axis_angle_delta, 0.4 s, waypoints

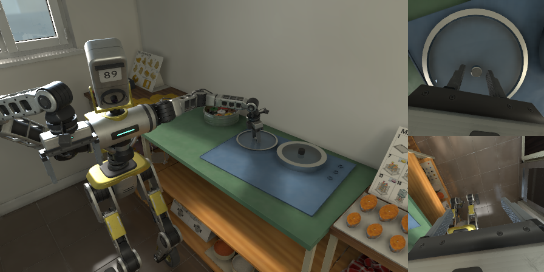R 386 -254 1202, 0 0 -100, 0 -100 0, 110. L 196 706 848, 6 16 -98, 92 -39 0, 48. Base. Camera 1093 -365 1641, -69 54 -49, 63 78 -4

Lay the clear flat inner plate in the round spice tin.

right position: 0.0 0.0 0.0
left position: 0.0 0.0 -0.1; rotation: 0.06 -0.69 0.72 0.1; gripper: 1.0
